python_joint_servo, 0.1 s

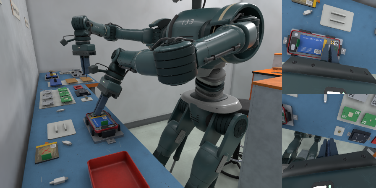R joints 100 55 -91 106 -82 96 -156, 443 -254 157, -1 0 -100, 45 -89 0, 9. L joints 79 17 -92 108 -131 89 92, 460 -4 47, 49 -1 -87, -1 -100 1, 6. Torso joints 376. Base. Camera 592 629 290, -42 -86 -28, -90 44 -2
right.servo_j([1.742, 0.964, -1.583, 1.842, -1.436, 1.674, -2.727])
right.gripper.move(0.009)
left.servo_j([1.376, 0.290, -1.609, 1.884, -2.295, 1.548, 1.610])
left.gripper.move(0.006)
torso.move(0.376)
base.move(0.000, 0.000, 0.000)

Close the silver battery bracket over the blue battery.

right.gripper.move(0.000)
left.servo_j([1.374, 0.284, -1.609, 1.880, -2.298, 1.556, 1.622])
